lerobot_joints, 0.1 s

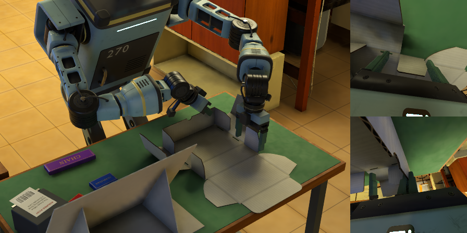R joints 92 22 -78 102 -103 55 -14, 458 84 67, 2 67 -74, -100 3 0, 3. L joints 109 14 -90 56 -94 81 -50, 639 111 30, 1 -6 -100, 100 -2 1, 98. Torso joints 397. Base. Camera 1732 -1093 1145, -66 53 -54, 63 78 0
{"right_j1.pos": 92.5, "right_j2.pos": 21.7, "right_j3.pos": -78.4, "right_j4.pos": 102.4, "right_j5.pos": -103.3, "right_j6.pos": 55.2, "right_j7.pos": -13.8, "right_grip.pos": 2, "left_j1.pos": 108.6, "left_j2.pos": 14.2, "left_j3.pos": -89.9, "left_j4.pos": 55.7, "left_j5.pos": -93.8, "left_j6.pos": 81.0, "left_j7.pos": -49.9, "left_grip.pos": 89, "t1.pos": 396.6, "forward.pos": 0.0, "left.pos": 0.0, "turn_left.pos": 0.0}

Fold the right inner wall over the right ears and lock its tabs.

{"right_j1.pos": 92.3, "right_j2.pos": 21.4, "right_j3.pos": -78.6, "right_j4.pos": 101.7, "right_j5.pos": -102.8, "right_j6.pos": 55.3, "right_j7.pos": -14.4, "right_grip.pos": 0, "left_j1.pos": 109.2, "left_j2.pos": 16.2, "left_j3.pos": -89.8, "left_j4.pos": 59.7, "left_j5.pos": -93.8, "left_j6.pos": 81.6, "left_j7.pos": -48.4, "left_grip.pos": 87, "t1.pos": 396.5, "forward.pos": -0.1, "left.pos": 0.0, "turn_left.pos": 0.0}
